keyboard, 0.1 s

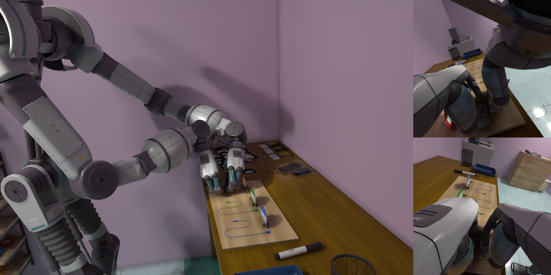R 11 524 1016, 28 96 8, -8 10 -99, 0, tips 23 51 130, 28 66 136, 9 55 84. L 41 524 1017, -26 94 -22, -18 18 97, 5, tips 24 -39 133, 26 -76 135, 8 -54 93. Base. Camera 535, -2 28 96, 100 8 0

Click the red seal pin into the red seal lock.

R> thumb 0 -5 0 index -1 6 0 middle 0 0 3 L> x1
